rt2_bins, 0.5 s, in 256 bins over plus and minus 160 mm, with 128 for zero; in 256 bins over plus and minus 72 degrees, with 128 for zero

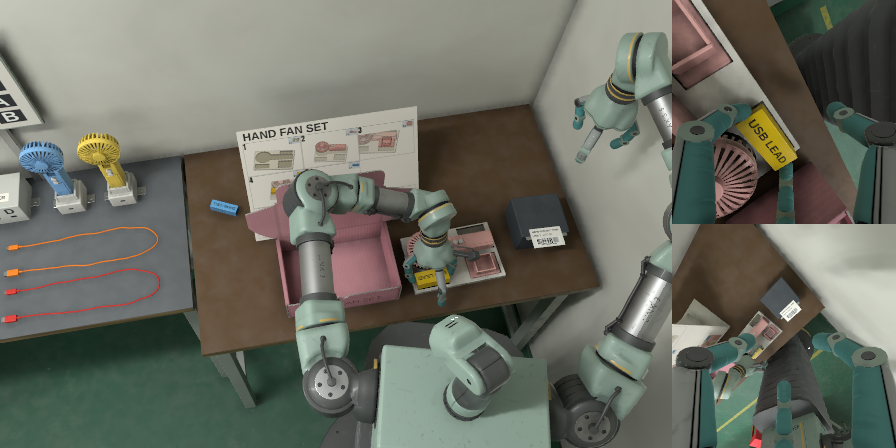R 545 -241 1233, 0 0 -100, -87 -50 0, 73, tips 0 -44 147, 39 22 146, -38 22 146. L 389 8 841, -28 -14 -95, -91 -27 31, 92, tips 0 61 147, 46 -22 147, -45 -22 147. Base. Camera -231 183 2299, 46 4 -89, 10 -100 0

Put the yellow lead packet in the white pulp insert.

0 128 128 128 128 128 128 124 128 128 128 128 128 128 128 128 128 126 126 124 133 121 128 116 128 128 128 128 128 128 128 128 128 128 128 128
